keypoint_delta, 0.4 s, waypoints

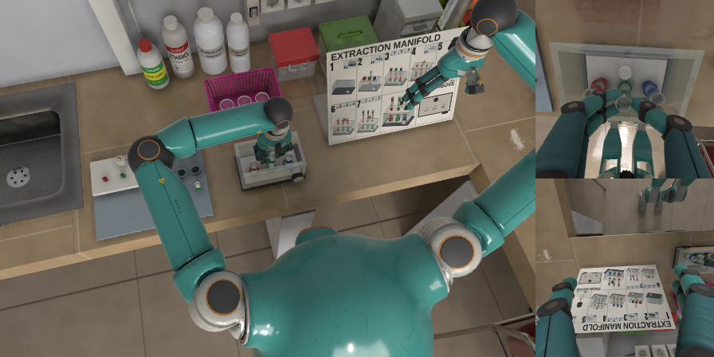R 390 770 538, -1 100 0, -97 -1 -23, 126, tips 0 -75 146, 12 74 147, -12 74 147. L 18 1039 518, -4 100 3, 97 3 23, 12, tips 0 16 145, 12 -13 147, -12 -13 146. Base. Camera 1156, 0 92 40, 100 -1 0

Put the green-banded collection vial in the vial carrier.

R498500500503498500503501500 L500519500488500496511500502t500492497i500507498m500507497 B500500500
